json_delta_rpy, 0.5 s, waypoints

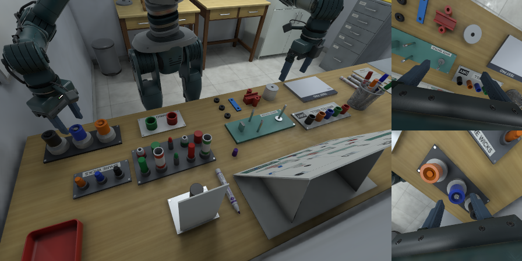R 262 -469 106, -1 0 -100, 71 -70 0, 56. L 480 270 178, 0 0 -100, 0 100 0, 110. Base. Camera 785 -370 531, -53 38 -75, 54 84 4

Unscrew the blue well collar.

{"right": {"position": {"x": 0.2, "y": -0.7, "z": -45.6}, "rotation": {"roll": 0.0, "pitch": 0.5, "yaw": 0.1}, "grip": 0.45}, "left": {"position": {"x": 0.0, "y": 0.0, "z": -0.1}}, "base": {"forward": -0.1, "left": -0.1, "turn_left": 0.0}}
